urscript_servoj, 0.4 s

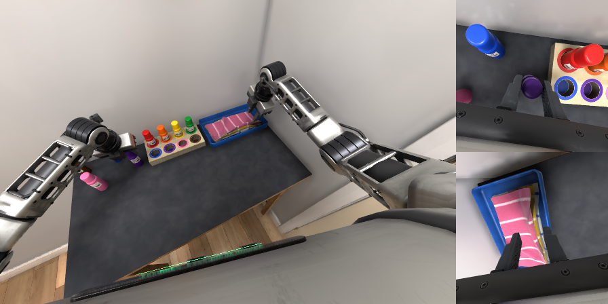R joints 44 23 -31 75 -144 88 -83, 580 -223 875, 28 7 -96, -93 -24 -29, 36. L joints 29 40 -36 97 33 -81 41, 508 280 843, 39 6 -92, 15 -99 -1, 32. Torso joints 451. Base. Head -12 55. Camera 111 -15 1313, 56 -12 -82, -21 -98 0
servoj([0.7611, 0.4009, -0.5384, 1.3064, -2.5178, 1.5391, -1.4526]) # right
rq_move(171) # right
servoj([0.4996, 0.7063, -0.6239, 1.7016, 0.5826, -1.4104, 0.7114]) # left
rq_move(180) # left
set_torso([0.451])
set_base([0.000, 0.000, 0.0000])
set_head([-0.2079, 0.9600])

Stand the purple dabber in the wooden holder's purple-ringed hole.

servoj([0.5066, 0.7100, -0.6195, 1.7136, 0.5898, -1.4265, 0.7123]) # left
rq_move(199) # left
set_base([0.000, 0.000, -0.0002])
set_head([-0.2094, 0.9596])
